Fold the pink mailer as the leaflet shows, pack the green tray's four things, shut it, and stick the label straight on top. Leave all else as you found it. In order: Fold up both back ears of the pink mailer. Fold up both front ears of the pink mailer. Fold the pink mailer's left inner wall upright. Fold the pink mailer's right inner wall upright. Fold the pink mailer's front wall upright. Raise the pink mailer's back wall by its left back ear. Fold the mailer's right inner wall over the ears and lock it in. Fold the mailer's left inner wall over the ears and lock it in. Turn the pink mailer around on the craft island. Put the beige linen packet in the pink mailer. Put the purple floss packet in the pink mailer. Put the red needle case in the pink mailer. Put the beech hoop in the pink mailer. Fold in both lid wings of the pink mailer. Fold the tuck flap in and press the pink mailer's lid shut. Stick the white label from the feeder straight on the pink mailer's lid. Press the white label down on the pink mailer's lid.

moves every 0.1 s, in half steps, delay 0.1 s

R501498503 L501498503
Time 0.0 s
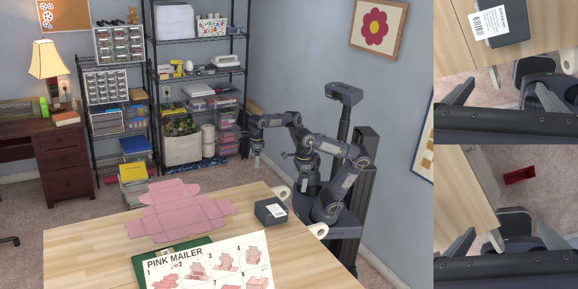C527 R553753689500600500494500600110e609713741 L596735608500600500493500600110e665709627

R501496503 L501496503
R501490503e500492500 L501490503e500492500
R502482501e500480500 L503480503e502480501
R504472501e502470501 L503470503e502470501
R503464503e500464500 L501464503e500464500
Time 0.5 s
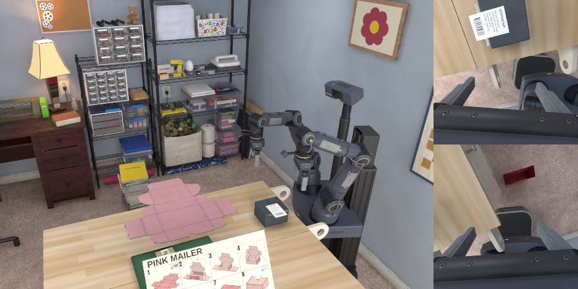C527 R553750689500600501494499600110e609711741 L596732608500600500493500600110e665707627

R501456503e500460500 L502456501e498460499
R501448503e499458497 L502448501e496456499
R502446501e499458497 L503446503e496456499
R501448503e499458497 L501448503e496456499
R501454503e498458499 L501452503e498456499
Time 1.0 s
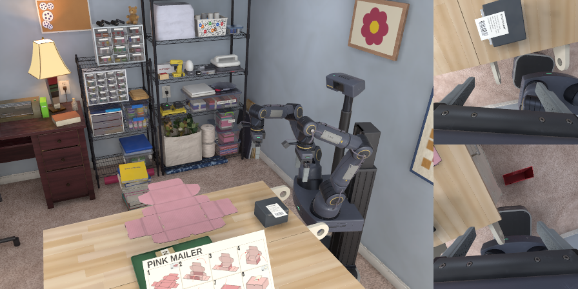C527 R553738689500600500494500600110e609701740 L596720608500600500493500600110e664696627

R501458503e500458500 L501456503e500458500
R501456503e500456500 L503456503e500456500
R504452501e500456500 L503454503e500456500
R504456501e500456500 L501456503e500456500
R501456503e500456500 L501454503e500456500
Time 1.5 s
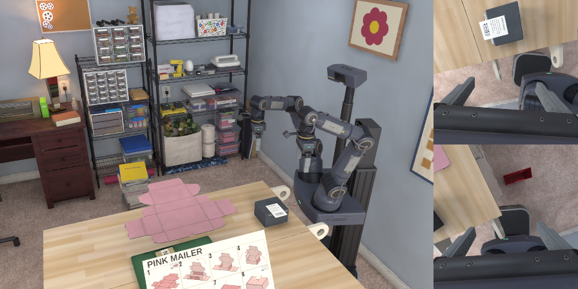C527 R554726689500600501494499600110e609689740 L596708608500600500493500600110e664685627

R501458503e499456502 L501458503e500456500
R501454503e500456500 L503454503e500454500
R503454503e500456500 L504454501e500456500
R503454503e500456500 L504454501e500456500
R501454503e500456500 L501454503e498456499
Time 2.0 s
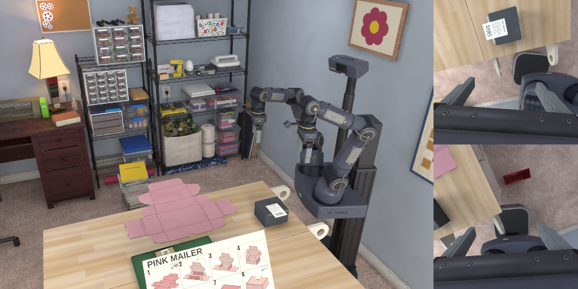C527 R553715689500600501494499600110e609678740 L596697608500600500493500600110e664674627

R501458503e500458500 L501458503e500458500
R502456501e500458500 L501456503e500458500
R504456501e500458500 L503454503e500456500
R503456503e500458500 L503454503e500456500
R503456503e500456500 L501456503e500456500
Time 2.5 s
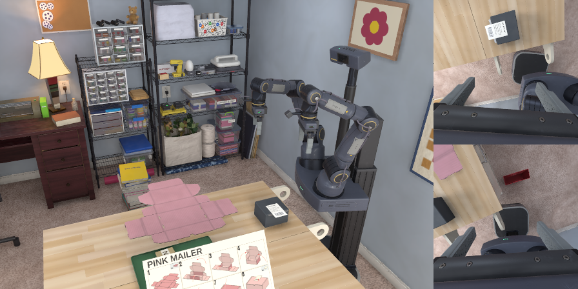C527 R553703688500600501494499600110e609667740 L596686608500600500493500600110e664662627

R501454503e500456500 L501456503e500456500
R501456503e500458500 L503456503e500456500
R501456503e500456500 L503454503e500456500
R503456503e500456500 L503454503e500456500
R503454503e500456500 L501456503e500456500
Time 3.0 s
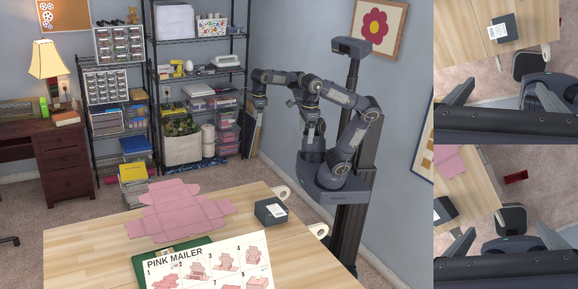C527 R553692689500600501494499600110e609655740 L596674608500600500493500600110e664651627

R501458503e499456502 L501460503e502456501
R501468503e501456504 L501468503e506456502
R501478503e501468503 L503476503e504470501
R503486503e501484503 L503486503e502486501
hold
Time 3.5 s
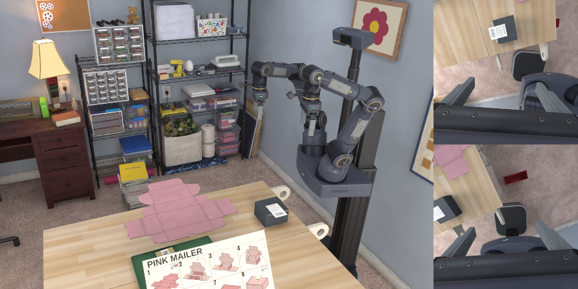C527 R553684689500600501494499600110e609644741 L596666608500600500494500600110e665640627

hold
hold
B501497501
B503492502
B506486504
B508480506
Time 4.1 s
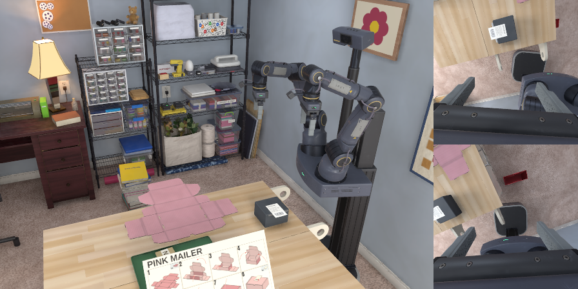C527 R553684689500600501493499600110e608644742 L596666609500600500493500600110e664640629

B511473509
B513466511
B516461512
B518457513
B520451515
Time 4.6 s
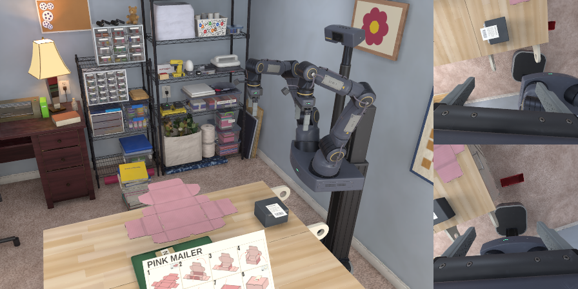C527 R547684701500600501490499600110e600644755 L592666622500600500490500600110e660640643

B521447517
B523443518
B525439519
B527436520
B527434520
